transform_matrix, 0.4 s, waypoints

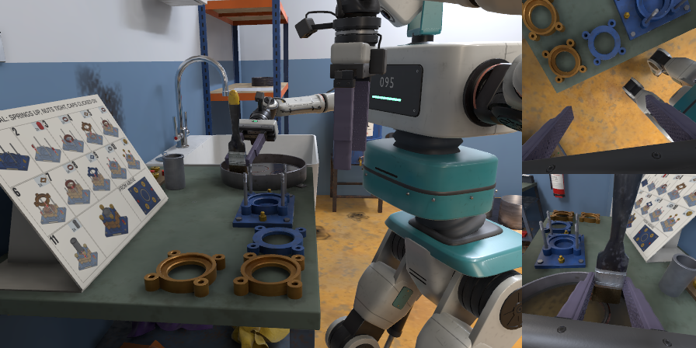R 387 -319 72, 56 71 -43, 78 -62 0, 50. L 320 163 187, 1 0 -100, -65 -76 -1, 128. Base. Camera 648 726 331, -28 -92 -27, -95 30 -2
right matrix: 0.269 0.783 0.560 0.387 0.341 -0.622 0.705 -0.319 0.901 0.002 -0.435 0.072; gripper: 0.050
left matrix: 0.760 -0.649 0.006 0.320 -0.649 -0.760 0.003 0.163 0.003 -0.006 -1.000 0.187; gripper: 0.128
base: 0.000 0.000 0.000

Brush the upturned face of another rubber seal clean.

right matrix: 0.279 0.777 0.565 0.342 0.342 -0.630 0.697 -0.284 0.897 -0.002 -0.442 0.072; gripper: 0.040
left matrix: 0.761 -0.649 0.005 0.320 -0.649 -0.761 0.003 0.163 0.002 -0.005 -1.000 0.187
